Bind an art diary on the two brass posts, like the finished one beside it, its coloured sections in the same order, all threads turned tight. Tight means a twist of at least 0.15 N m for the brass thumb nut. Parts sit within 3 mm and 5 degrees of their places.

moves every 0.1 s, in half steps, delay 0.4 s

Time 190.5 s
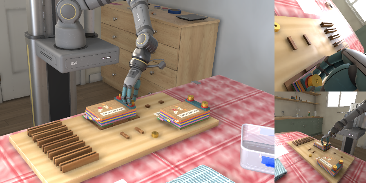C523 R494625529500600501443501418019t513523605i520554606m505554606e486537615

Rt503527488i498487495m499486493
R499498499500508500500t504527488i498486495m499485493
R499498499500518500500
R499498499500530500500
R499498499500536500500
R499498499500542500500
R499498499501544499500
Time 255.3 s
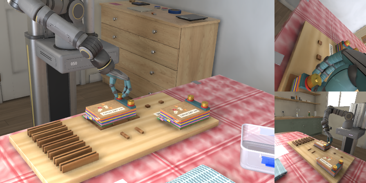C523 R484625543500600500597500523012t507528603i520553605m505552604e395545563

hold
Ri498483493m500503502
R501498501500500500500
Rt513522489m500498499
hold
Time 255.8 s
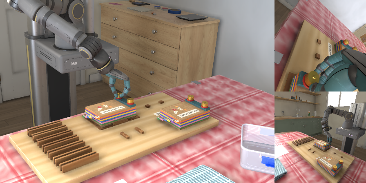C523 R483625542501600500597499524008t512529603i520554605m505545601e395544563

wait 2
R500500506t506511496i498491497
Rt499500500i500499500m500501500
Rt500499500i500501500m500502501
Rt501499500i500502500m500503501
Rt502499500i500502500m500504501
Rt502498500i500502500m500504501
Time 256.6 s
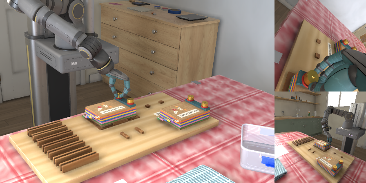C523 R483625541501600500597499524008t514529603i520554605m505544601e395545563

Rt502490500i500508499m500514502
Rt502488500i500507500m501518503
Rt500490501m501518503
Rt499496501i500500501m501507502
Rt499500501i499499500m500500501
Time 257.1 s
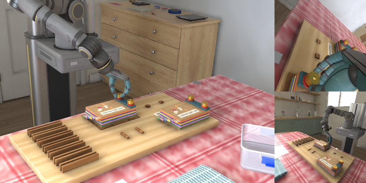C523 R483625542501600500597499523014t512526604i521557605m505547601e395545563

hold
hold
R501500501500478500500
R501500504500454500500
R501500504500436500500
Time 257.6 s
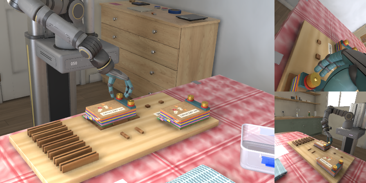C523 R483625542501600500597499524037t513515605i520563606m506565605e395545563

R501500501500434500500
R501500501500452500500
hold
R500500500
hold
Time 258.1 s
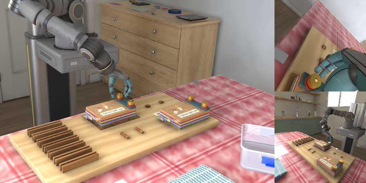C523 R483625543501600500590500543035t513516605i520563605m505563605e396549561

hold
Rt500504500i500498500m500497500
R497498500t500510500i500492500m500492500
Rt500513500i500488500m500488500
Rt500504499i500493500m500494500
Rt500508498i500497499m500497499
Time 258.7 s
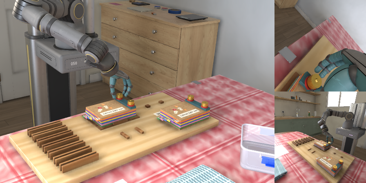C523 R484625543501600500580499561034t513516605i520563605m505563605e399553559

Rt502518493i499494497m500494496
Rt503528489i498489496m499489495
Rt503526489i498488496m499489495
Rt504525489i498487496m499488495
hold
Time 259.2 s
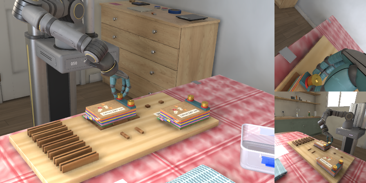C523 R483625543501600500580500561017t513525604i520555605m505554605e399553559

R501498501500504500500
R501498501500512500500
R501498501500522500500
R500498500500532500500
R500498500500538500500
R500498500500540500500
R501498499500536500500t508526489
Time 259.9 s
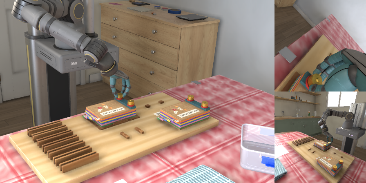C523 R483625543501600500582500558014t511527604i519554605m504553604e398553559

R501498499500528500500
R501498499500522500500
R501498499500518500500t510526489m500487494
R501500499500514500500
R500500497500514500500
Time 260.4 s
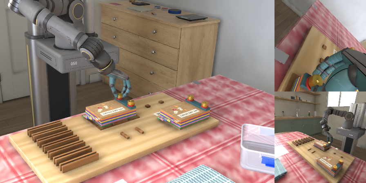C523 R483625543500600500594500535014t508527604i520553605m505554605e395548562

R500500497500514500500
R500498497500514500500
R500498497500514500500
R500498497500514500500
R500500497500514500500t509526488i499491496m499485493
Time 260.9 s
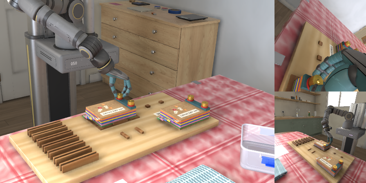C523 R483625543500600500597500524014t510527604i519552605m505555605e395544563

R502500496500516500500
R502500496500516500500
R500500500500496500500
Rt510526488
hold
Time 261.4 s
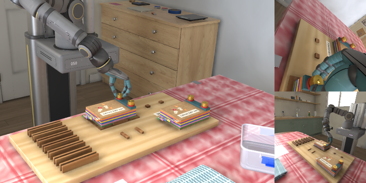C523 R483625543501600500599499515013t510527604i520551604m506555605e395541564

hold
hold
R501498499500500500500t506516494i498495498m499490496
R501498499500498500500t501503500i500499500m500498500
R501498499500496500500t500499500i500501500m500501500
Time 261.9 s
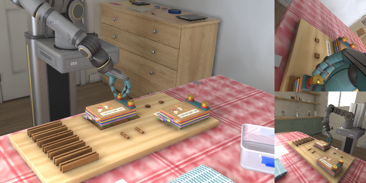C523 R483625543501600500599499515013t511528604i520551604m506556605e395541564

R501494499500496500500t500499500i500501500m500502500
R499476499500496500500t501499500i500502500m500502500
R499450499t501498500i500503500m500503500
R500422500t501491500i500509501m500507500
R500404500t501488500i500512501m500509500
R500394500t501490500i500509501m500506500
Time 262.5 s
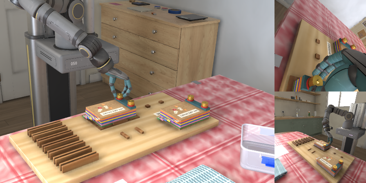C523 R483625543501600500598499518018t510525604i520553604m505557605e395542564

R500394500t501495500
R500406500
R500426500e489488515
R501454499i499501500
R501478499
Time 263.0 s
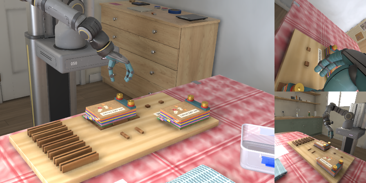C523 R483607543501600500598499518039t512514604i521564605m506566605e393535569

hold
hold
hold
hold
hold
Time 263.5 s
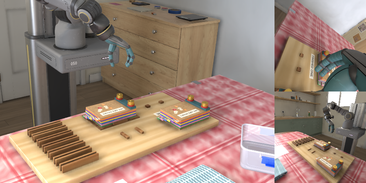C523 R483595543501600500598499518040t512513604i520565605m506566605e391531572

R500500497
hold
hold
hold
hold
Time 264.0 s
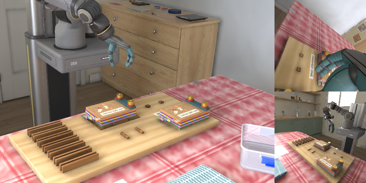C523 R483595543501600500598499519040t512513604i520565605m506566605e391532572

hold
hold
hold
hold
hold
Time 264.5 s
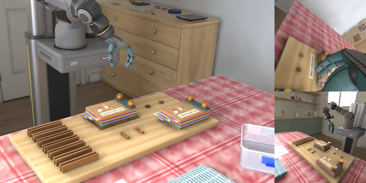C523 R483595543501600500598499519040t512513604i520565605m506566605e391532572

done
